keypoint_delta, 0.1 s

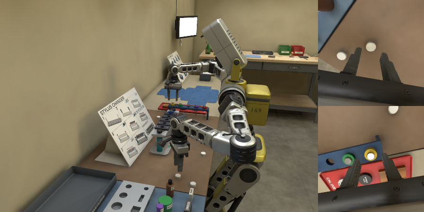R 97 586 1713, 0 100 0, -96 0 27, 45. L 85 646 983, 0 100 0, -25 0 97, 40. Base. Camera 707, 0 35 94, 100 0 0

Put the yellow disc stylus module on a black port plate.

R500523499500500501500499501 L500500500 B500500500
